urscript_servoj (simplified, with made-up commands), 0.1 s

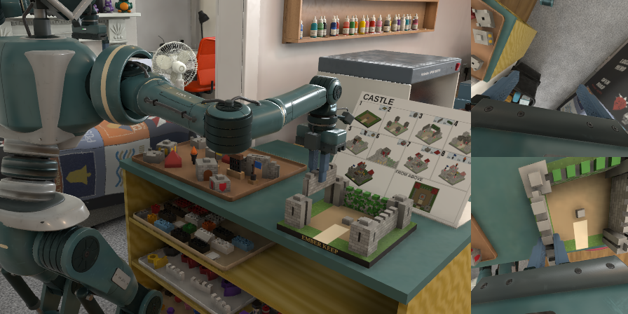R joints 104 117 -97 97 -96 96 2, 210 -633 918, 1 -1 -100, -36 -93 0, 16. L joints 127 42 -110 88 -64 97 -137, 478 233 1102, 0 0 -100, 0 100 0, 110. Torso joints 349. Base. Camera -820 -830 1322, 88 35 -33, 38 -93 2
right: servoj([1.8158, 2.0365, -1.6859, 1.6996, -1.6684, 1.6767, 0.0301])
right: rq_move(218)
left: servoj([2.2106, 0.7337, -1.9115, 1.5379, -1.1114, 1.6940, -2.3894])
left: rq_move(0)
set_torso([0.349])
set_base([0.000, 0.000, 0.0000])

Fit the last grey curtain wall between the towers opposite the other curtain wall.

right: servoj([1.8116, 2.0391, -1.6989, 1.7008, -1.6691, 1.6582, 0.0302])
right: rq_move(234)
